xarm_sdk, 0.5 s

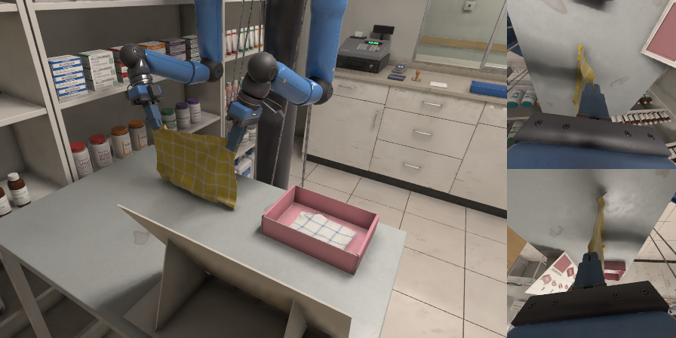R 396 -171 1033, 18 52 -83, -98 -1 -22, 2. L 396 112 1040, 21 -24 -95, 98 0 22, 2. Base. Camera 1089 553 1439, -76 -41 -50, -50 87 4
right.set_servo_cartesian([396.1, -170.8, 1032.6, -165.4, 30.6, -82.1])
right.set_gripper_position(18)
left.set_servo_cartesian([396.2, 111.6, 1039.9, 167.0, 13.8, 86.9])
left.set_gripper_position(16)
base.move(0.0, 0.0, 0.0)

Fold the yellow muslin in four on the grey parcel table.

right.set_servo_cartesian([434.5, -171.5, 996.2, -174.5, 33.6, -86.9])
right.set_gripper_position(0)
left.set_servo_cartesian([434.7, 111.5, 1003.5, 175.5, 13.9, 88.8])
left.set_gripper_position(0)
base.move(0.0, 0.2, 0.0)
